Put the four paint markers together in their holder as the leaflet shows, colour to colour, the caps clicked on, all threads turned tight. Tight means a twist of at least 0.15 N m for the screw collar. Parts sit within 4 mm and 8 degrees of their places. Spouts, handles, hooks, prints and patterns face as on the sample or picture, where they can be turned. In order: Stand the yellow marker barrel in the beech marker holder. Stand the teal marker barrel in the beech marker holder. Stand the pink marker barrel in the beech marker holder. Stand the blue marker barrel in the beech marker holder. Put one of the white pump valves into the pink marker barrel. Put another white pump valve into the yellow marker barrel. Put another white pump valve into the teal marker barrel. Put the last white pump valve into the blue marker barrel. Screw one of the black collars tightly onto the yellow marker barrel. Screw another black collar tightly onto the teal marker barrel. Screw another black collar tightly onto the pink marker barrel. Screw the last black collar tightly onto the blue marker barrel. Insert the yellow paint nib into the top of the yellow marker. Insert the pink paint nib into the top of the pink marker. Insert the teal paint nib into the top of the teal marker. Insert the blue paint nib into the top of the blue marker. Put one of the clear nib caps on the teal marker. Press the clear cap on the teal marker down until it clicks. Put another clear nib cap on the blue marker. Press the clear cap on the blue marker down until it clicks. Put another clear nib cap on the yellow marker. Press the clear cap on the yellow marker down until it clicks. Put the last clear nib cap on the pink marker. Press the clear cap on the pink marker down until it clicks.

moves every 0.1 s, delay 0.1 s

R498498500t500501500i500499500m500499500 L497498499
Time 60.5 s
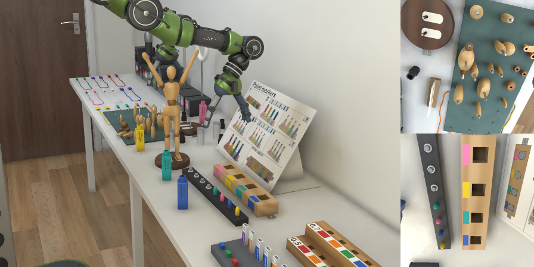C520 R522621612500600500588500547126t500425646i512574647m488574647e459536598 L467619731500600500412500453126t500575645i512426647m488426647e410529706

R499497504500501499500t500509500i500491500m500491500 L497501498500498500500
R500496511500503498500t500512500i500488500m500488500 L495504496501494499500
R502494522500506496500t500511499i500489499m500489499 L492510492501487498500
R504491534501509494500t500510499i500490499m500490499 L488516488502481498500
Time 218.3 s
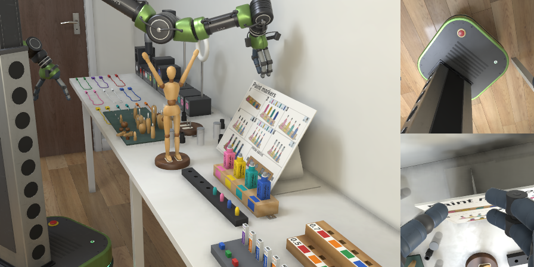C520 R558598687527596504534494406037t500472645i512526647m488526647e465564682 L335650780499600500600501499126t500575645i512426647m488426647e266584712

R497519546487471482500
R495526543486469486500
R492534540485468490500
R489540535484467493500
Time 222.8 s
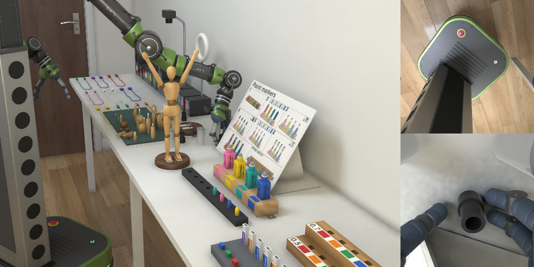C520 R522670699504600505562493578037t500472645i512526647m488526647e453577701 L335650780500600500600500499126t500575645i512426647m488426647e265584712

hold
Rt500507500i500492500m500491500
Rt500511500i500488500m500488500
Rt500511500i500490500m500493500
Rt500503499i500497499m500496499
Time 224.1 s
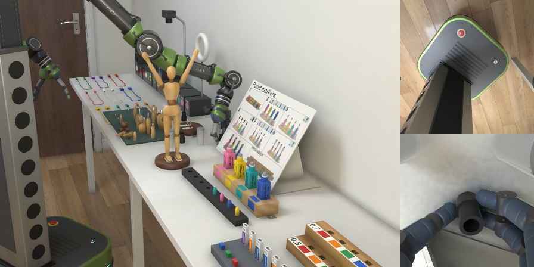C520 R522670699504600505562493578016t500483645i512516646m488516646e453577701 L335650780500600500600500499126t500575645i512426647m488426647e265584712

R499497500
R499492500
R499484499500498500500
R499474499499495502500
R499464498499490504500
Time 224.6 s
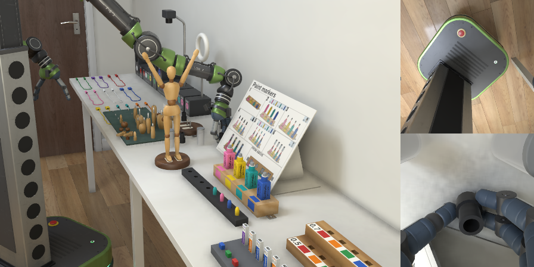C520 R523667699504600505560494579016t500483645i512516646m488516646e451579700 L335650780500600500600500499126t500575645i512426647m488426647e265584712

R500455501498483507500
R500450504499477509500
R501451508499474510500t500509496i500491497m500493497
R502457509499474511500t500510496i500490497m500492497
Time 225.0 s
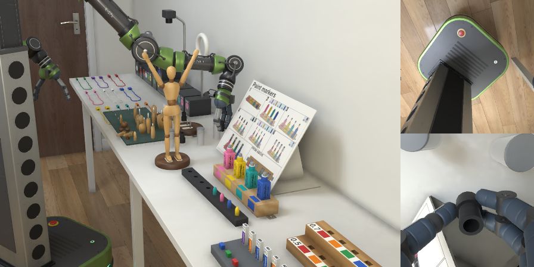C520 R523652700494600504542499591016t500483645i512516646m488515646e449580702 L335650780499600500600501499126t500575645i512426647m488426647e265584712

R503467508500479509500t500512495i500489496m500491496
R503478506500485507500t500507498i500493498m500494498
R501487503
R499494501500496502500
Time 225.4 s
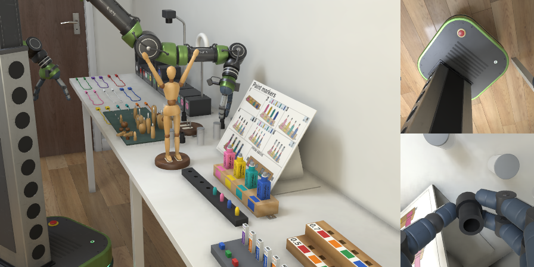C520 R524644702485599502524502597016t500483644i512516646m488515646e451578704 L335650780499600500600501499126t500575645i512426647m488426647e265584712

hold
hold
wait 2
R499495500e501495500 L499496500e500496500
R499489500e501489500 L499490500e500490500
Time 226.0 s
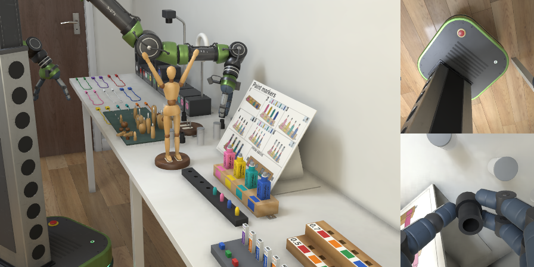C520 R524643702484599501522502598016t500482645i512516646m488515646e452578704 L335650780500600500600500499126t500575645i512426647m488426647e265584712

R499481500e501481500 L499482500e500482500
R498473500e500476500 L498474500e500476500
R498466499e500473500 L498467500e499472499
R498465499e500471500 L498466499e499471500
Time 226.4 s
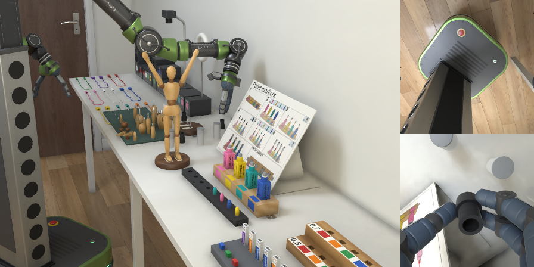C520 R524637702484599501522502598016t500482645i512516646m488515646e452571704 L335644780500600500600500499126t500575645i512426647m488426647e265577712

R499465499e501471500 L499467499e499471500
R499468500e501471500 L499470499e499472500
R499471500e501471500 L499472500e500472500
R498471500e501471500 L498472500e500472500
